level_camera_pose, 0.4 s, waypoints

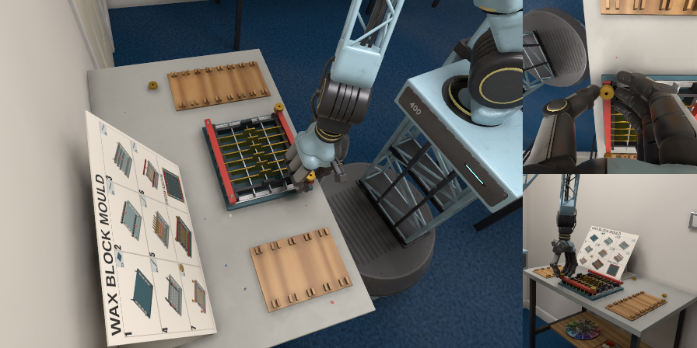R 205 740 445, 1 100 1, -96 1 -27, 25, tips 0 -29 178, 30 19 178, 0 19 178, -30 19 178. Camera 1610, 10 86 51, 99 -11 0
R551685361501600501404501473025t500500500i500500500m500500500r500500500

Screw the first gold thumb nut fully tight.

R551685360500600500409500542004t500516495i500501500
